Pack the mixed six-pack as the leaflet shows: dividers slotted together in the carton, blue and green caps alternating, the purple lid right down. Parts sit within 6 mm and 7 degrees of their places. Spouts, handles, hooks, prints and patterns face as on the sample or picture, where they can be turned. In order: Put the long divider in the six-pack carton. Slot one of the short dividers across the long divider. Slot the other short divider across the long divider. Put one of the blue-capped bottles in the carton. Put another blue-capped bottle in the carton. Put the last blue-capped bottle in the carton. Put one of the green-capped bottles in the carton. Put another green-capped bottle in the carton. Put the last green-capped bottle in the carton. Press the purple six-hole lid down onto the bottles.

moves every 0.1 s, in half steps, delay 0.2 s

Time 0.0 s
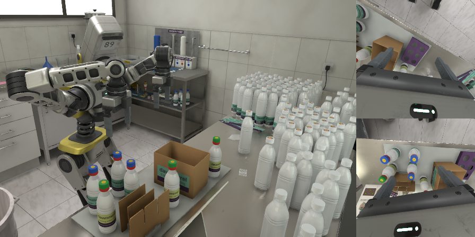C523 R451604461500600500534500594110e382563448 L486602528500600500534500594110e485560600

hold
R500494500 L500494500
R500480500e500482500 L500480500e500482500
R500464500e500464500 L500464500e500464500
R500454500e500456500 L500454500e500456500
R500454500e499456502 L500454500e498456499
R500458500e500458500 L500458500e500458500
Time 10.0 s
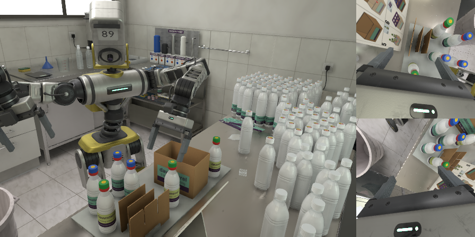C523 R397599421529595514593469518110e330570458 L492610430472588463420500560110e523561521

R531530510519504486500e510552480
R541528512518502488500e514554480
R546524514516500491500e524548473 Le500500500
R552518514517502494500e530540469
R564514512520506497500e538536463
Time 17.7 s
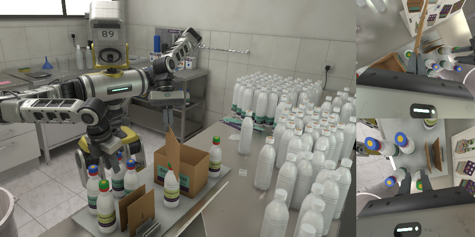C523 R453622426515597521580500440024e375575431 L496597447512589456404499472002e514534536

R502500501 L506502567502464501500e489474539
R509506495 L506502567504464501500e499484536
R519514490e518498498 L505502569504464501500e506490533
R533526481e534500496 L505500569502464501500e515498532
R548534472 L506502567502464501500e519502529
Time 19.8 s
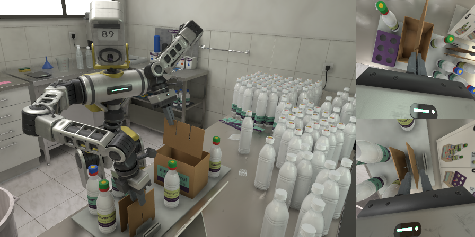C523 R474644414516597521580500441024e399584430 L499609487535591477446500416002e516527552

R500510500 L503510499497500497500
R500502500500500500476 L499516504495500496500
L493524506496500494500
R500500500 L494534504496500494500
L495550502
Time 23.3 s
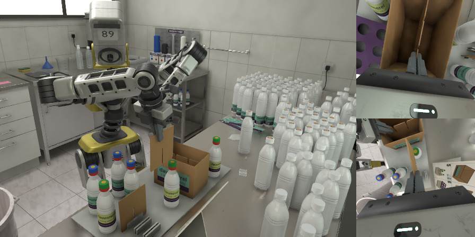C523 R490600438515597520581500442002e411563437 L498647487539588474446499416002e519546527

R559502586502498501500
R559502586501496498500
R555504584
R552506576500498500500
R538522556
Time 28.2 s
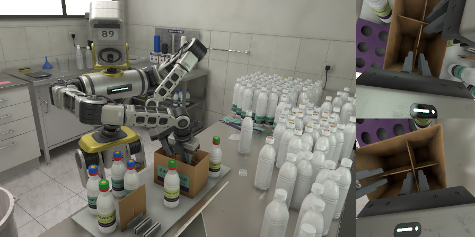C523 R513643473514597522584500445016e435582447 L498641487539588474446500416016e519544530

R482412480497500501508 L522412509506508502528
R457446451495502502500 L547444516510520506500
R438480428494502504500 L566478524515528510500
R432496417493502506500 L571498526517532511500
R429502418493502506500 L571506526516532508500e560556577
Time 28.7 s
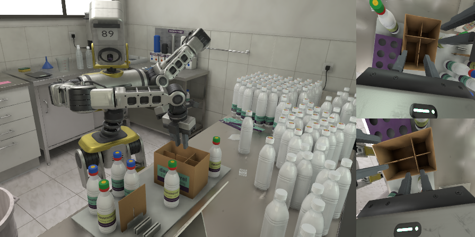C523 R506622465513597519583499444024e429570444 L506621490533591475437502423044e525535551

R429504418493502506500 L571508526516532508500e558572570
R429506418493502506500 L573506529516532508500e548572564
R429504418493502506500 L574506529516532508500
R427504418493502506500 L573506529516532508500
R427504418493504506500 L571506528516532508500
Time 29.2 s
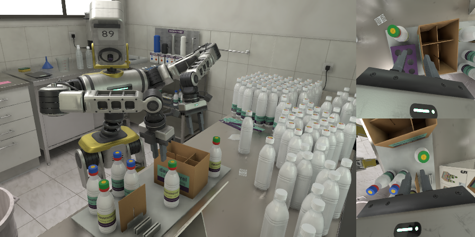C523 R486623442509599512582500443024e411570435 L526622498517597482416504446044e541551572

R432510422494504504500e446498489 L573504529516532508500e512540524
R442528430494502504500 L573504529516532508500
R455546446494500504500 L565506526516528508500
R475558471 L555504519512524507500
R492556493 L543502517509520504500
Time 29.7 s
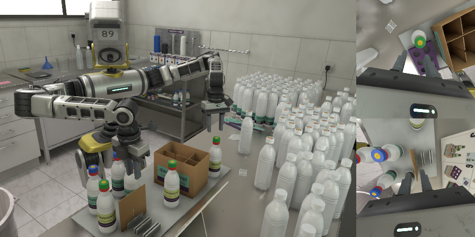C523 R468627421505600507581500441024e395571431 L546623506504600494404502473044e545562581

R499540502 L529500514506512502500
R502522501 L515502506504506501500
R500510500
L500500500
hold
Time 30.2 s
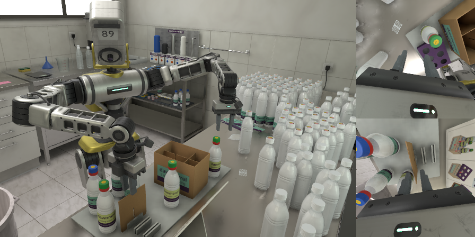C523 R466638419504600506581500441024e393576430 L554624509500600500401500486044e545564580

hold
R502510501500502500500
R500524500
R499536502
R499542502
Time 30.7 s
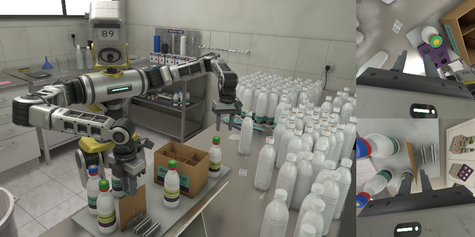C523 R466640419504600506580500440024e394576430 L554624509500600500401500486044e545564580

R499536502
R499524502500502500500
R500510500
hold
hold
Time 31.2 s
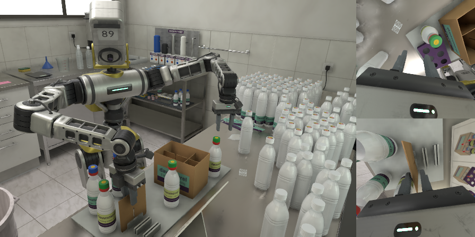C523 R466648420504600506580500440024e394581430 L554624509500600500401500486044e545564580

R500500500500500500476
hold
hold
hold
hold
hold
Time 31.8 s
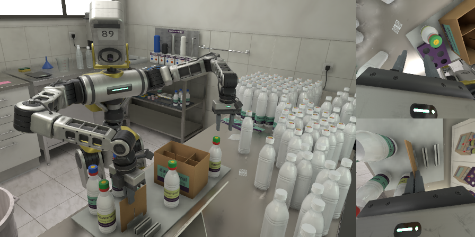C523 R466649420504600506580500440002e394581430 L554624509500600500401500486044e545564580

R500488500
R500472500
R500452500
R500434500
R500418500
R500406500e497456507
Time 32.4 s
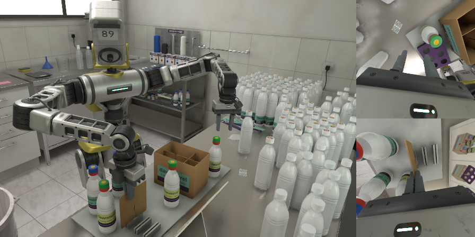C523 R466643420504600506580500440002e393578430 L554624509500600500401500486044e545564580

R500398500e503450510
R503398503
R509406516
R519422533500498500500
R533456558
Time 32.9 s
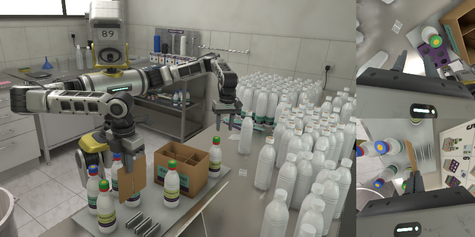C523 R466617420505600506580500439002e393567432 L554624509500600500401500486044e545564580

R546488580500498500500
R551504589499496502500
R552506591500496500500e549486517
R552506591e550486520
R550504591500498500500e551488522
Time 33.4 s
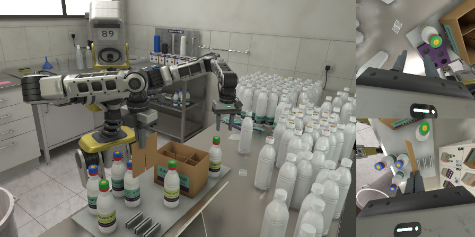C523 R476606437504600505581500441002e402561435 L554624509500600500401500486044e545564580

R550504591500496500500
R551506589
R550506586503498499500
R547504583503498499500
R539502571500498500500
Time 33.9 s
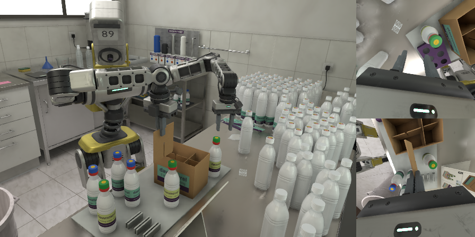C523 R490608462504600505582500443002e418558442 L554624509500600500401500486044e545564580

R532502556500498500500
R522502537
R513502522
hold
R501500503
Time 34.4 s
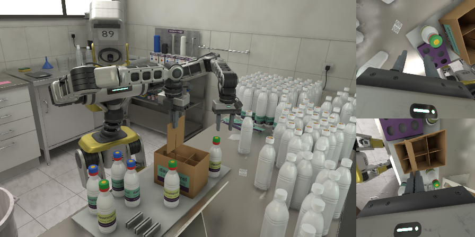C523 R500609480503600506583500445002e431557451 L554624509500600500401500486044e545564580

hold
hold
R496508499500498500500
R494516500
R496524500501498498500
R500528500
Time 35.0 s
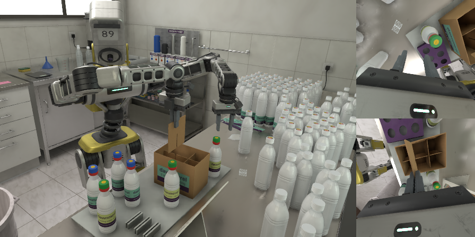C523 R500609481504600506584500445002e432558451 L554624509500600500401500486044e545564580

R500530500500500500500
R500528500
R500530500
R501534498e503508499
R500542500
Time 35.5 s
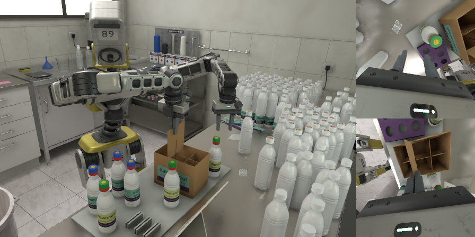C523 R500617481504600506584500446002e431561449 L554624509500600500401500486044e545564580

R500554500
R500562500
R501564498
R500562500
R500560500
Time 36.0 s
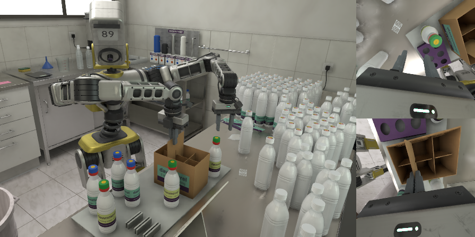C523 R500629481504600506584500446002e432566448 L554624509500600500401500486044e545564580

R500556500
R500550500
R502538501
R502528501
R500522500
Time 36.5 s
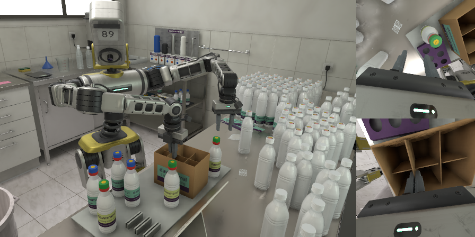C523 R500644481504600506584500446002e434573447 L554624509500600500401500486044e545564580

R500516500
R500510500
hold
R500510500
hold
R500500500
hold
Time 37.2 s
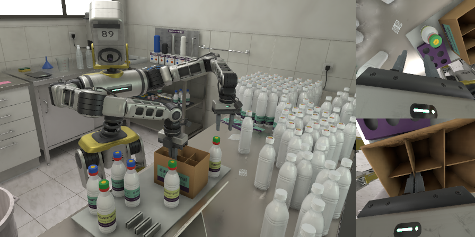C523 R500648481504600506584499446002e435575447 L554624509500600500401500486044e545564580

hold
hold
R501500498500500500514
hold
hold
hold
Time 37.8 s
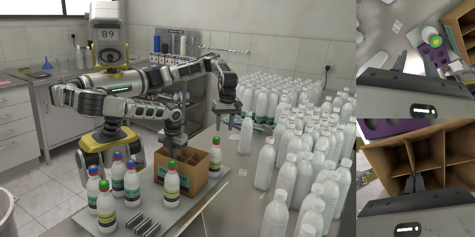C523 R500648481504600506584500446014e435575447 L554624509500600500401500486044e545564580

hold
R499494502
R499486502
R500462500
R500434500
R498414499
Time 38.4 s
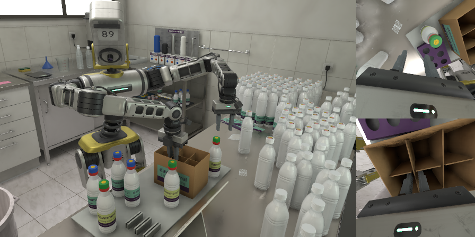C523 R500645481504600506584500446016e434575447 L554624509500600500401500486044e545564580

R495406496500504500528
R481424482503514497500
R466450467506524491500
R457476457506530490500
R453494456508532490500
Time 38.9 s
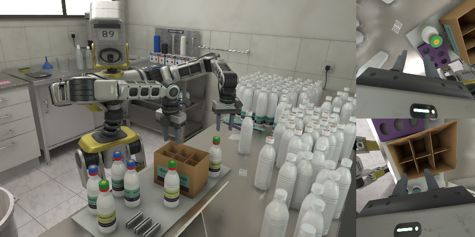C523 R497624478507600507580499440044e429564446 L554624509500600500401500486044e545564580

R453504456508532490500
R456504455506532490500e423496472
R456502455506532490500e423498476
R454502454506532490500
R454504454507532492500
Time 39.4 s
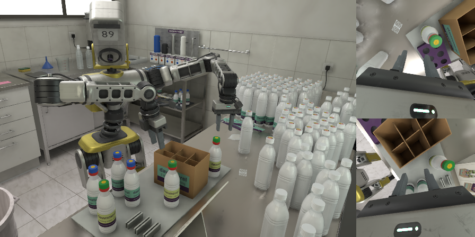C523 R484622466520598509558496418044e408563436 L554624509500600500401500486044e545564580

R454504454507532492500
R456502455506532490500
R457502457506530490500
R463502464505526493500
R471502471504520495500
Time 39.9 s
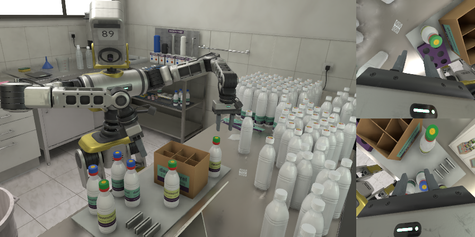C523 R472623453532594508529498404044e386566432 L554624509500600500401500486044e545564580

R480502479502514494500
R488502487501508496500
R494500493500504500500
hold
hold
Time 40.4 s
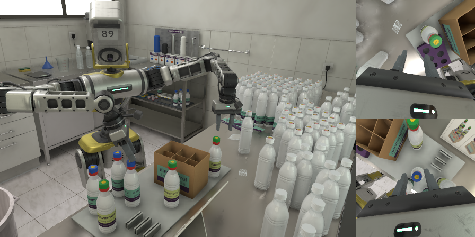C523 R465623447538592505515500401044e374569432 L554624509500600500401500486044e545564580

hold
R500512500
R500526500502500501500
R499540502e505510498
R500546500e505510498
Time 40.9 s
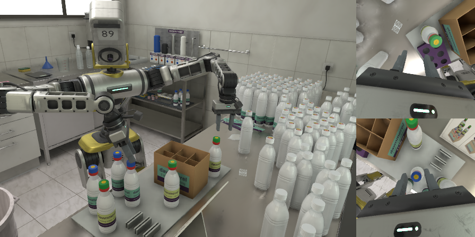C523 R465625447537593505515499401044e374570432 L554624509500600500401500486044e545564580

R500538500
R499524502
R499512502
hold
hold
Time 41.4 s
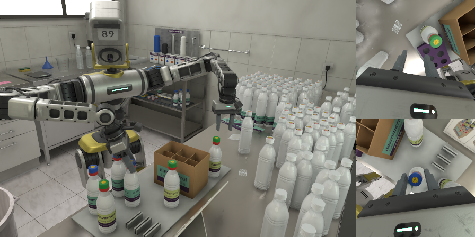C523 R465634447537593506515500401044e375573431 L554624509500600500401500486044e545564580

R500498500500502500460
R500498500500502500460
R500500500500500500460
R500500500500500500490
R500500500500500500490
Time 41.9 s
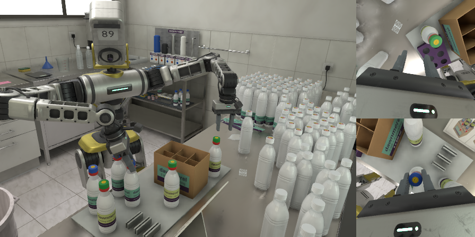C523 R465634447537593505514500401030e375573431 L554624509500600500401500486044e545564580

R500500500500500500490
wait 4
R500488500
R500472500
R501444498
R502420501
R506404502
R511400504e511456511
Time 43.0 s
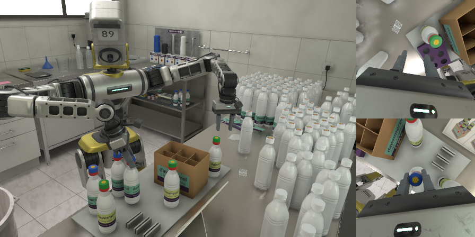C523 R465628447537593506514500401030e374571432 L554624509500600500401500486044e545564580

R525404512e528452511
R541410521e545452511
R559428530
R575444538
R584466544
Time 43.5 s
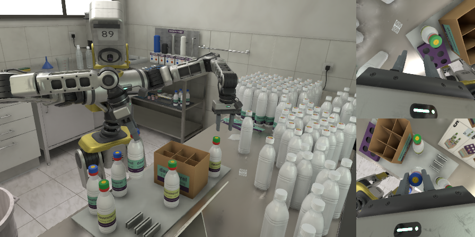C523 R471603450537593506514501401030e380559434 L554624509500600500401500486044e545564580

R587480545
R590492544
R592496545
R591500547e590490540
R589500548e587494545
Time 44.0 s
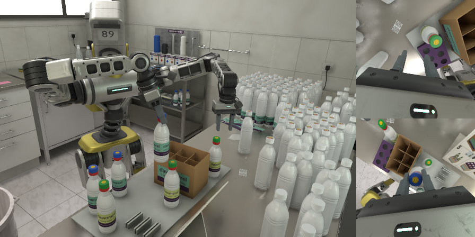C523 R494594461537593505514500401030e404552440 L554624509500600500401500486044e545564580

R586498545e584500548
R583498541e578506552
R570498534e566508550
R555498528e552508542
R536498517e535504531
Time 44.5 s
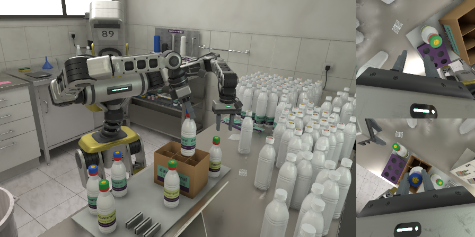C523 R518594474537593506514500401030e429551453 L554624509500600500401500486044e545564580

R522500509 L500500500
R509498504
hold
hold
hold
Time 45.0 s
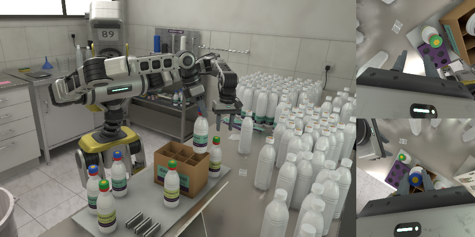C523 R528594479537593505514500401030e438553460 L554624509500600500401500486044e545564580

hold
R499510497
R497522497
R497532497
R498538499
R499546502
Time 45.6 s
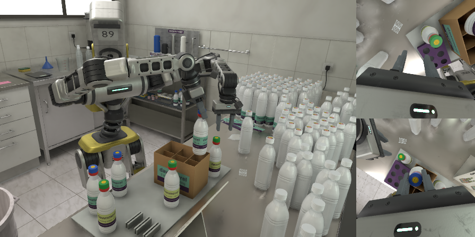C523 R528597479537593505514500401030e437554459 L554624509500600500401500486044e545564580

R499552502
R500568500
R498582499
R498586499
R500578500
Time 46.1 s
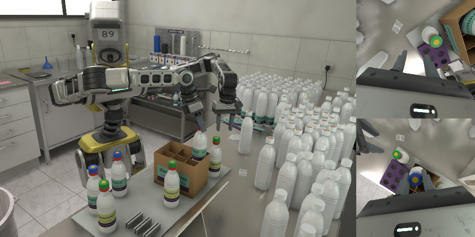C523 R528612479537593505514500401030e438559456 L554624509500600500401500486044e545564580

R499560502
R499542502
R498528499
R498516499
R498506499
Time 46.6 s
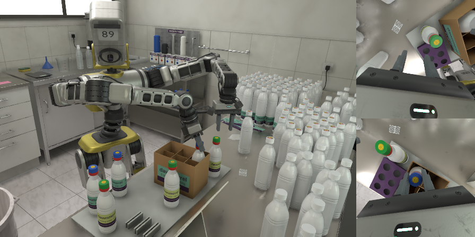C523 R528631479537593505514500401030e439568454 L554624509500600500401500486044e545564580

R499502502
hold
hold
R500498500
hold
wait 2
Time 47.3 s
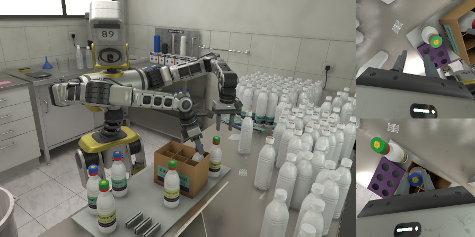C523 R527633479537593505514500401030e440569454 L554624509500600500401500486044e545564580

R500500500500500500514
hold
hold
hold
hold
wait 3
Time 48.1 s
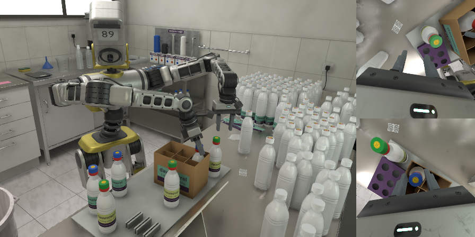C523 R527633479537593505514500401044e440569454 L554624509500600500401500486044e545564580

R500496500
R500486500
R498468499
R494442498
R478434496499500502500
R441456487500498506500
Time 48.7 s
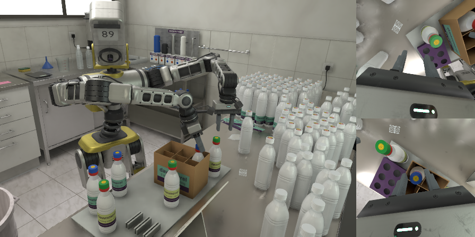C523 R527628478537593505514500401044e439567454 L554624509500600500401500486044e545564580

R409484479499498508500
R398498475499500508500
R396506476500500511500
R395508478499500513500
R396508476498500510500e421484471
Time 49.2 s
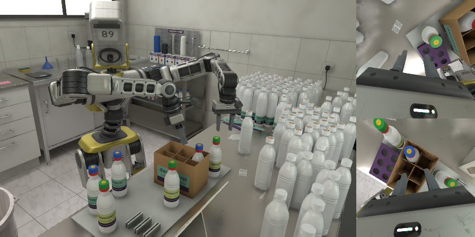C523 R507620474532595504514500401044e425559446 L554624509500600500401500486044e545564580

R394508475498500510500
R393506477500500511500
R396506476500500511500
R396508476500500511500
R397508477497500512500
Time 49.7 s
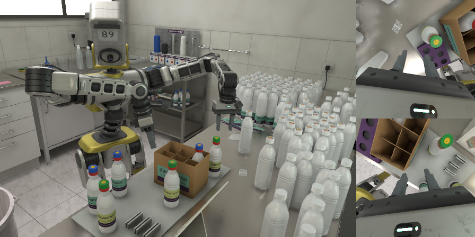C523 R478622467523597503514500401044e403556437 L554624509500600500401500486044e545564580

R406506478498500510500e419502498
R421506482499500508500
R441504487500498506500
R462504492500500506500
R478502496
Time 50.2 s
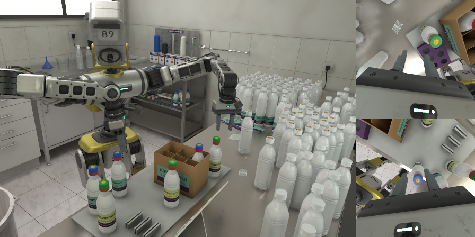C523 R453623462516599502514500401044e379558435 L554624509500600500401500486044e545564580

hold
R498500499
hold
hold
R500512500
R500528500
